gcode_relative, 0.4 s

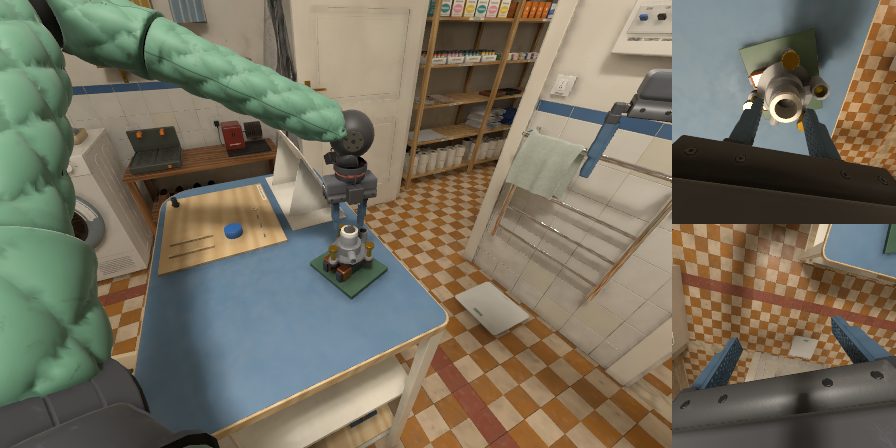R 598 -189 1214, 0 0 -100, 24 97 0, 110. L 614 236 1004, 0 0 -100, 67 -74 0, 49. Base. Head 26 36. Camera 141 38 1372, 73 35 -59, 44 -90 0

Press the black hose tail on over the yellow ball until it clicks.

T1 G91 G1 X-0.6 Y-0.2 Z0.3
T2 G91 G1 X-13.0 Y88.0 Z17.1 A0.0 B-0.1 C0.5 S49.2
